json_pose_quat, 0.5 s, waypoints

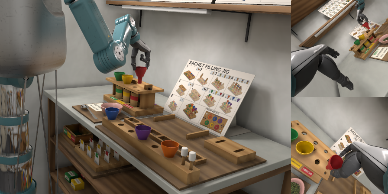R 383 -410 241, 0 0 -100, 77 -64 0, 32, tips 15 15 124, 15 79 125, 6 45 63. L 464 101 231, 27 -44 -86, -45 73 -51, 96, tips 15 12 123, 21 -106 124, 4 -106 125. Base. Camera -1029 -821 495, 93 25 -26, 28 -96 7
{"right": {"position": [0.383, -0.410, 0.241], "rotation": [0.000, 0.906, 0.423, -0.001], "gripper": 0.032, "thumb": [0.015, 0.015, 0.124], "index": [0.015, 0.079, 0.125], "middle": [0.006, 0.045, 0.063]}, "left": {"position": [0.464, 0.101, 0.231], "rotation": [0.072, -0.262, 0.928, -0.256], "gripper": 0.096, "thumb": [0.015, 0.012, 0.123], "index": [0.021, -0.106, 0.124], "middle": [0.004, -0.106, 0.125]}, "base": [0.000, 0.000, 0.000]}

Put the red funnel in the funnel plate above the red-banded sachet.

{"right": {"position": [0.418, -0.378, 0.222], "rotation": [0.000, 0.905, 0.425, 0.001], "gripper": 0.017, "thumb": [0.016, 0.034, 0.121], "index": [0.017, 0.062, 0.122]}, "left": {"position": [0.465, 0.101, 0.231], "rotation": [0.072, -0.261, 0.928, -0.257]}}
